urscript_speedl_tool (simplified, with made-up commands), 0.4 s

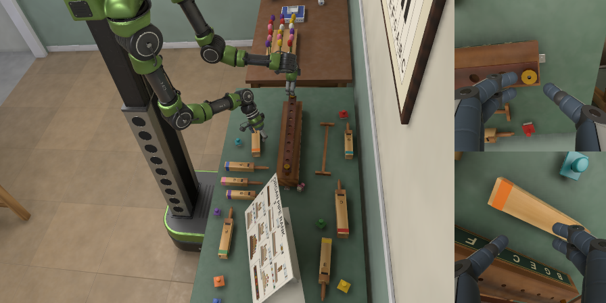R -46 1390 1275, 6 98 16, -55 -11 83, 57, tips 0 -38 145, 12 37 147, -12 37 146. L 140 1323 1494, 1 100 0, 34 -1 94, 34, tips 0 26 145, 12 -25 146, -12 -25 146. Base. Camera 1481, -11 76 64, 99 14 0

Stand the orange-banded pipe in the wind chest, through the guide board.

right: speedl(in_tool([-0.011, 0.050, 0.026, 0.02, 0.21, -1.10]), a=5)
right: rq_move(138)
right: set_thumb([0.000, 0.000, 0.000])
right: set_index([0.000, 0.000, 0.000])
right: set_middle([0.000, 0.000, 0.000])
left: speedl(in_tool([0.000, 0.000, 0.000, 0.00, 0.00, 0.00]), a=5)
left: rq_move(187)
left: set_thumb([0.000, 0.000, 0.000])
left: set_index([0.000, 0.000, 0.000])
left: set_middle([0.000, 0.000, 0.000])
set_base([0.000, 0.000, 0.000])
